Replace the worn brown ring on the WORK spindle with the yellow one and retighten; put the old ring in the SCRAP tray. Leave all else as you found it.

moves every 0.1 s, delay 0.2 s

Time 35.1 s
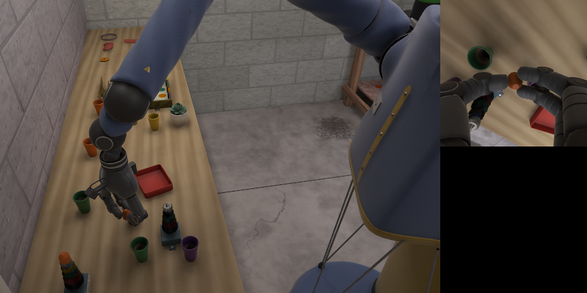C538 R438682406501600500431501572011t500482659i515514660m485516660e504532473

R478531496500519502500e477561509
R488523497500518502500e484549510
R496515498500516502500e489536507
R500508499501510501500
hold
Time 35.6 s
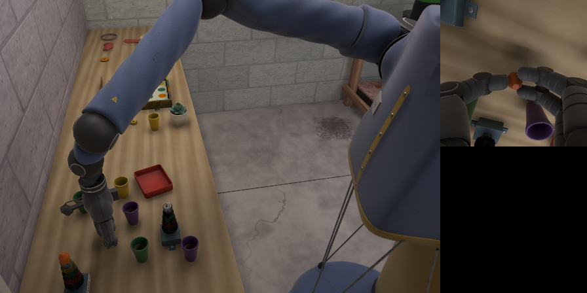C538 R427697404500600500460501592011t500482659i515514660m485516660e493560478

Rt500502499i500499499m500495497
R500499499500500501500
R500499499
hold
R501500499
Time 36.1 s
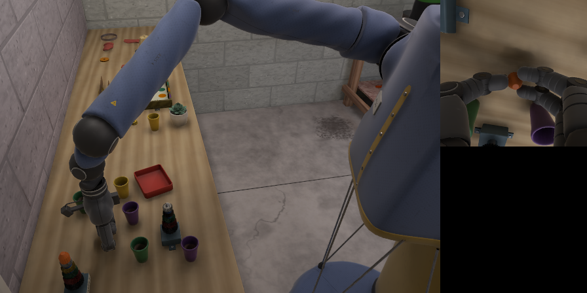C538 R427698404500600500463500593011t500481659i515514659m485516660e493561478

R501502499
R501505499
R501509500
R501509500
R501506500i500499500m500496497
R501502500500500500500t500501500m500498499
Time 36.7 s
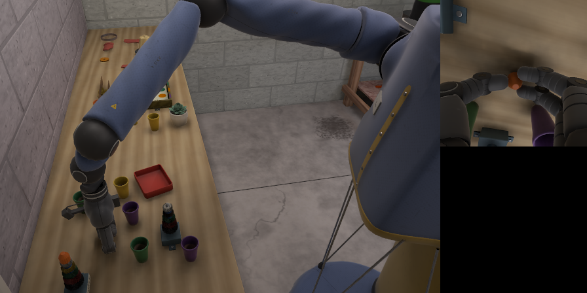C538 R427701404500600500463500593011t500481659i515514659m485516660e492564478

R501500499t500499500i500501500m500501500
Rt500498500i500502500m500502500
Rt500497500i500503500m500503500
Rt500496500i500505500m500504500
R501499500m500504500
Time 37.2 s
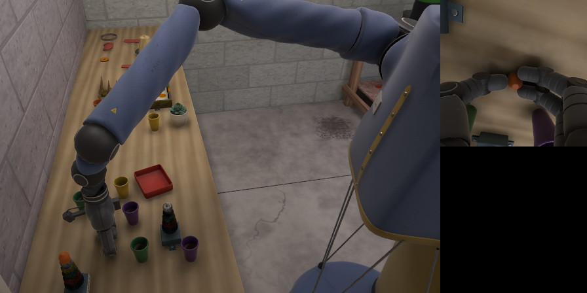C538 R427703404500600500463500593014t500480659i515515660m485517660e492565477

Ri500504500
hold
hold
hold
Rt500501500
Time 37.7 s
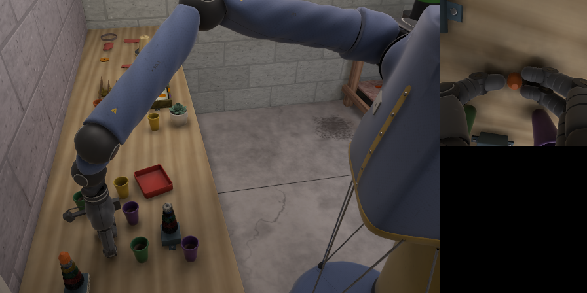C538 R427703404500600500463500593021t500477659i515521660m485521660e492565478

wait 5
R501499500
hold
hold
R501498500
R501494500
R500489500
R500479500
R501470499500502500500
R501464499500515500500
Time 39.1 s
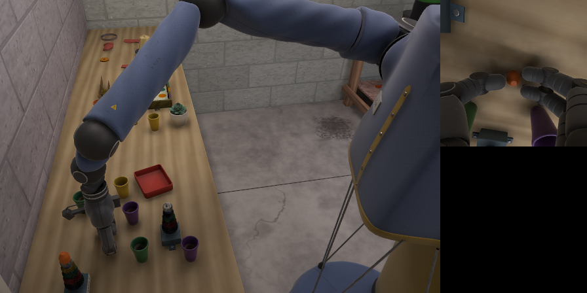C538 R427698405500600500463500593021t500477659i515521660m485521660e493562478

R502462500500529500500t500498500i500502500m500502500
R504463501500540500500
R507467500500547500500
R512471501500549500500
R516473501500548500500
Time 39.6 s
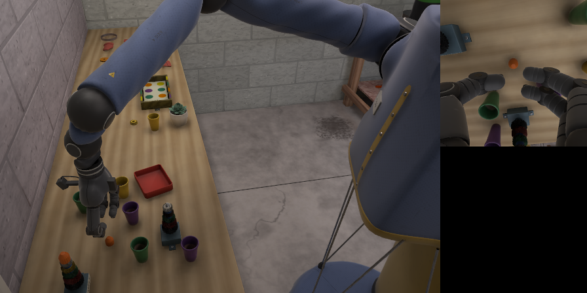C538 R428679405499600500520500598025t500475659i515523660m485523660e494556485

R519476502500547499500
R522481502500545499500
R523486503500543500500
R525491503501542500500e499508514
R526494503500542499500e499508513
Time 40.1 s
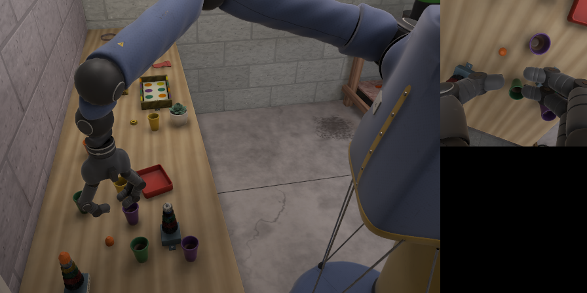C538 R438667406499600499588501548025t500475659i515523660m485523660e494558497

R526497502500541499500
R526498503500539499500
R525499502500537500500e501502510
R525500503500537500500e503493508
R526499502500537499500e502498510
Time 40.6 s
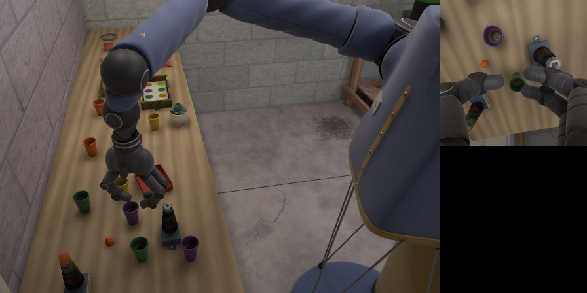C538 R452666409499600500596501474025t500475659i515523660m485523660e494561506

R525499502500538499500e502496507
R521499503500538499500e503493507
R519498502500538500500
R517499502500538500500e501500506
R513500501500537500500e505483500
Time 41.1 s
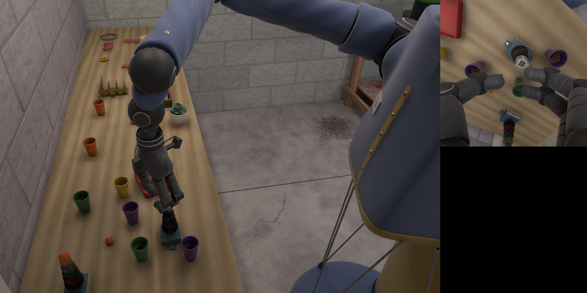C538 R465666410499600500555500417025t500475659i515523660m485523660e496558510

R508499499500527499500e507475497
R504499498500512499500e504486497
R501499499500503500500e500500500
Re499503502
hold
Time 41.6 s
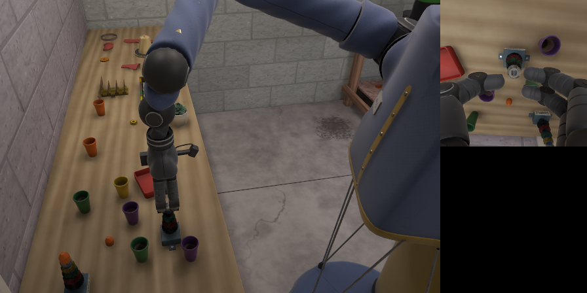C538 R468666411500600500519500402025t500475659i515523660m485523660e498550510

R501500499
R501502499e501496498
R501505499e503490496
R501509499e501495494
R501513499e498504497
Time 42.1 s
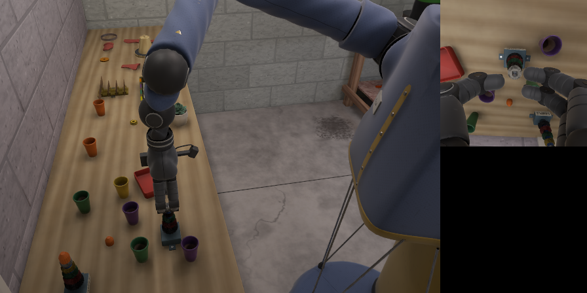C538 R468668411500600500519500402025t500475659i515523660m485523660e498548509

R500513500e497509499
R500511500e497510500
R501508499e497508500
Re498505500
R501500499500500500500
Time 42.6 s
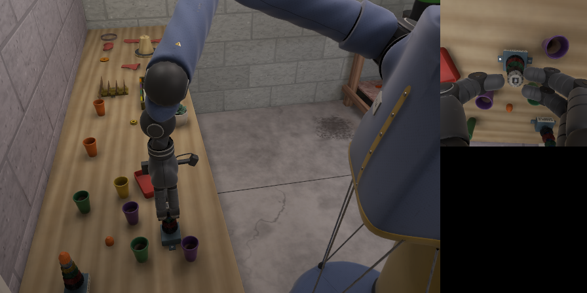C538 R468674411500600500519500402025t500475659i515523660m485523660e497550508

hold
R500499499
Rt500506500i500495500m500495500
hold
Rm500495500
Rt500499500i500495500m500495500
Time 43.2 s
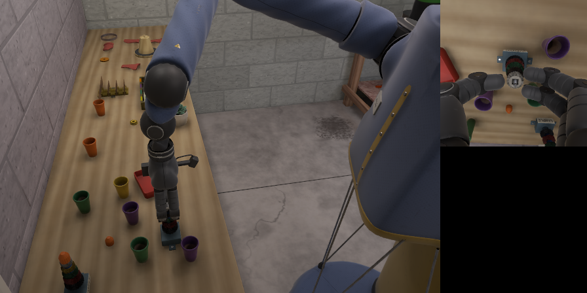C538 R468675411500600500519500402021t500478659i515521660m485521660e497551508

Rt500499499i500499500m500499500
Rt500502498i500499499m500498499
Rt500505497i500498498m500498498
Rm500497498
Rt500505498i500496499m500496498
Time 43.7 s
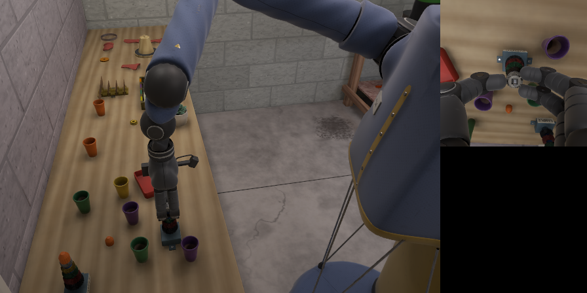C538 R468675411500600500519500402017t500479658i515518660m485518660e497551508

hold
Ri500496498
hold
hold
R501497499
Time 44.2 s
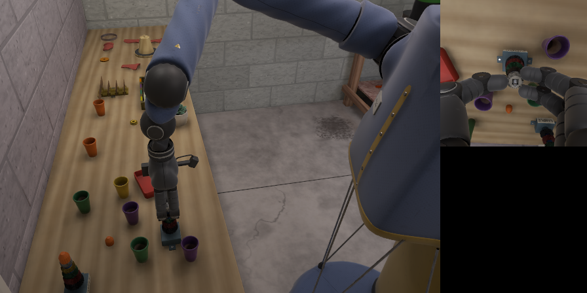C538 R468675411500600500519500402015t500480658i515518660m485518660e497551508

R501494499
R501489499
R501484499
R501480499
R501479498e505487500
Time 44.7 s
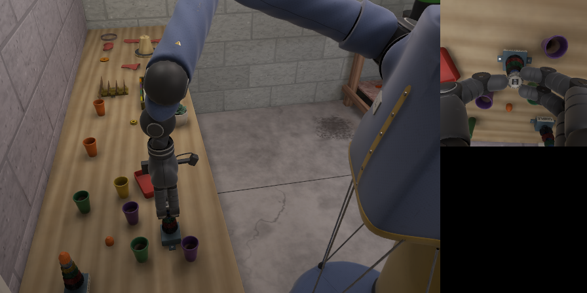C538 R468671411500600500519500402015t500480658i515518660m485518660e498549508

R501481492
R502486485
R502495475
R502504466
R503515462
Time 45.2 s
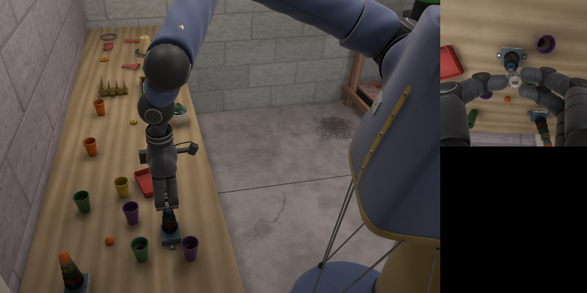C538 R468663407500600500519500402015t500480658i515518660m485518660e499544503

R504524461e491518463
R503533463e491522464
R503537467
R503541471
R502542474
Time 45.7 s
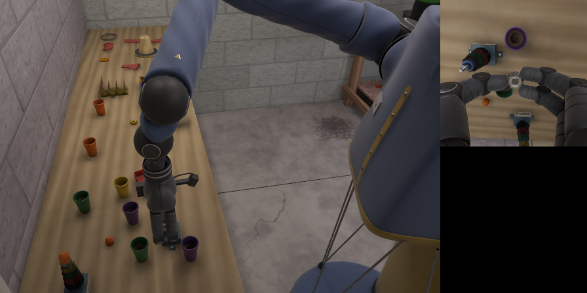C538 R469675387501600501519501402015t500480658i515518660m485518660e495554483

R502538479
R502531485e496523484
R502521491e498514490
R501512496
R501505499
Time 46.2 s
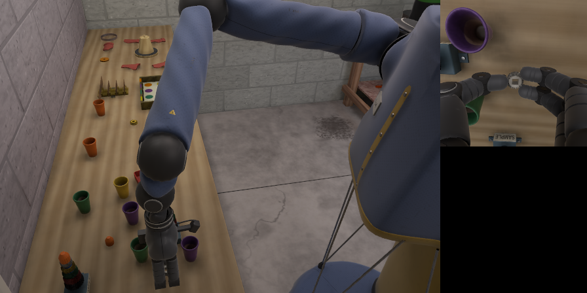C538 R470696376501600501519501402015t500480658i515518660m485518660e492567472

Rt500503499i500495497m500495497
hold
hold
R501501499
R501504499
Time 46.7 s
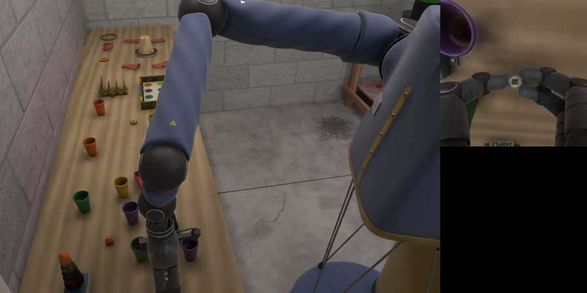C538 R470698375500600500519500402015t500480658i515518659m485518660e492568471

R501507500
R501509500
R501508500
R500505500t500503500i500497499m500497499
Rt500501500i500499500m500499500
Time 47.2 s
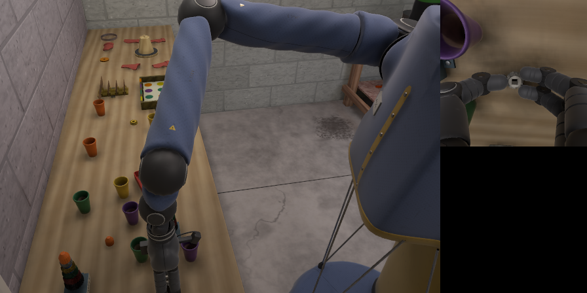C538 R470702375500600500519500402015t500480658i515518659m485518660e492571471

Rt500499500i500501500m500501500
Rt500498499i500502500m500502500
Rt500497499i500504500m500504500
Rt500497500
Rt500498500i500503500m500503500
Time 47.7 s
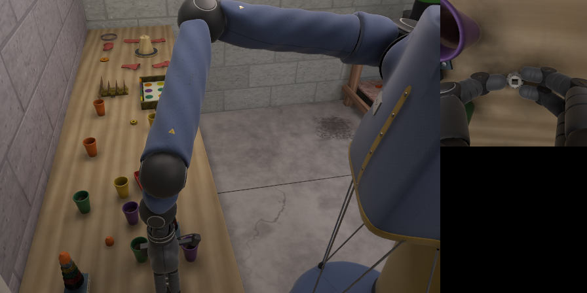C538 R470703375500600500519500402020t500478658i515520659m485520660e492572471

hold
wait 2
R501495500
R501490500
R501482502
R501474505t500503500i500497500m500496500
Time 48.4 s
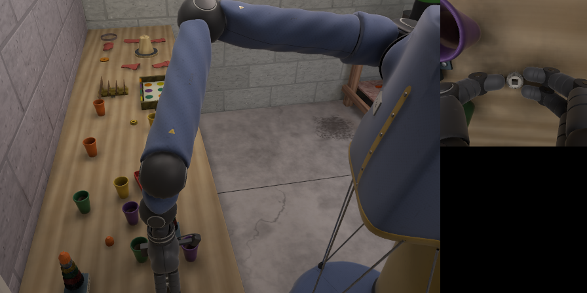C538 R470702375500600500519500402024t500476658i515523660m485523660e492571471

R500466510i500499500m500499500e503479514
R500462515i500498500m500497500e504475518
R499458521m500499500e505473524
R500459524t500502499i500498499m500498499e506474527
R499461528t500499500i500500501m500499500e507475530
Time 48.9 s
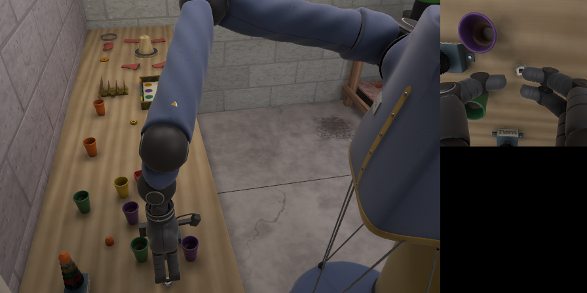C538 R470685381500600500519500402019t500479658i515521660m485521660e494558480

R498465531t500501500i500499500m500498500e508477532
R499473535t500499500i500500501m500500501e507483534
R498481537t500502500i500498500m500499500e507488535
R499490535t500500501i500499500m500501500e506493533
R499496532e505497529
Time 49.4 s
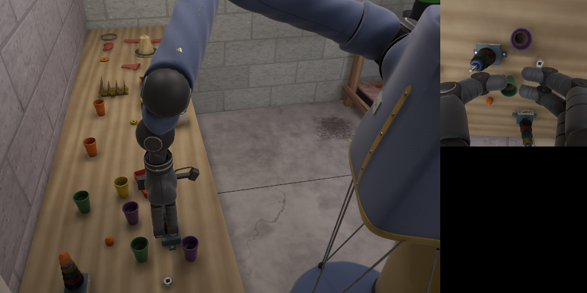C538 R469667398499600500519500402018t500479658i515520660m485519660e498546499

R499498522
R500499513
hold
hold
R501499499
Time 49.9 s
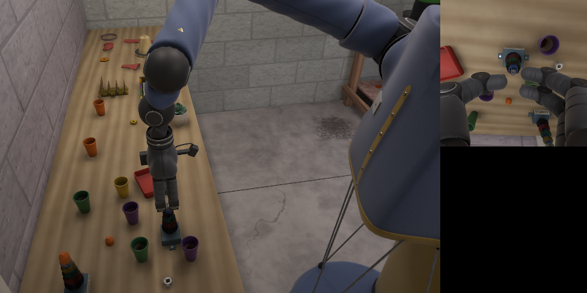C538 R468666411500600500519500402017t500479659i515519660m485520660e500545509

hold
hold
R500502499
R500505499
R501511499
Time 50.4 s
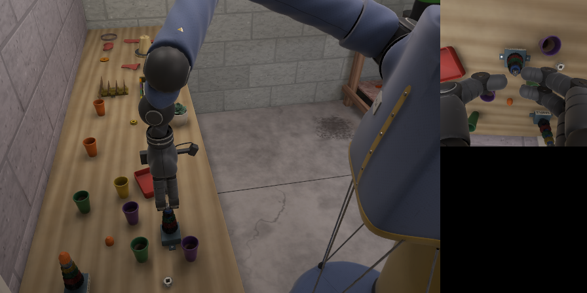C538 R468666411500600500519500402018t500479659i515519660m485520660e499545509

R501515499
R500517499
R500516499
R501512499
R501507499
